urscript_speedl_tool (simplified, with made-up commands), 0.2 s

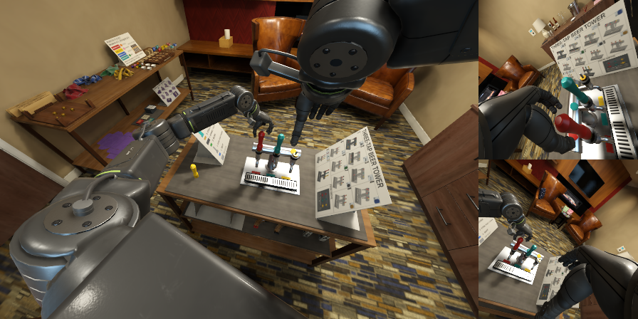R 127 204 258, 0 100 0, 49 0 87, 81, tips 13 -10 103, 18 89 104, 3 90 105, -11 90 102, -24 88 86. L 98 458 528, -1 100 0, -92 0 -38, 50, tips 13 -8 105, 20 -70 105, 5 -70 105, -8 -34 55, -18 -33 49. Base. Camera 774, 0 77 64, 100 0 0

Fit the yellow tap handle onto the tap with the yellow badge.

right: speedl(in_tool([0.000, 0.000, 0.000, 0.00, 0.00, 0.00]), a=5)
right: rq_move(0)
right: set_thumb([0.000, 0.000, 0.000])
right: set_index([0.000, 0.000, 0.000])
right: set_middle([0.000, 0.000, 0.000])
right: set_ring([0.000, 0.000, 0.000])
right: set_little([0.000, 0.000, 0.000])
left: speedl(in_tool([-0.015, 0.035, -0.141, 0.00, 0.00, 0.00]), a=5)
left: rq_move(98)
left: set_thumb([0.000, 0.000, 0.000])
left: set_index([0.000, 0.000, 0.000])
left: set_middle([0.000, 0.000, 0.000])
left: set_ring([0.000, 0.000, 0.000])
left: set_little([0.000, 0.000, 0.000])
set_base([0.000, 0.000, 0.00])
